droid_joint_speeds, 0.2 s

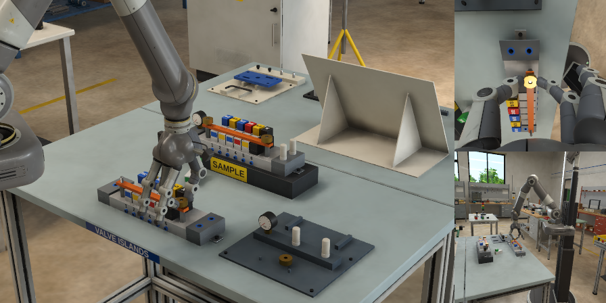R joints -11 33 -26 128 25 30 113, 466 -89 95, 0 0 -100, -95 -32 0, 21, tips 0 -23 175, 30 97 175, 0 21 177, -30 95 176. Torso joints 881. Base. Camera -142 -1549 938, 41 81 -42, 89 -46 -2

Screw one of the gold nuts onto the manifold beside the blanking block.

[-0.44, 0.15, -0.50, 0.01, 0.56, 0.19, 1.36, 0.96, 0.000, 0.000, 0.000, 0.000, -0.009, 0.003, 0.000, 0.000, 0.000, 0.000, 0.000, 0.000, 0.000, 0.000, 0.000, 0.00]
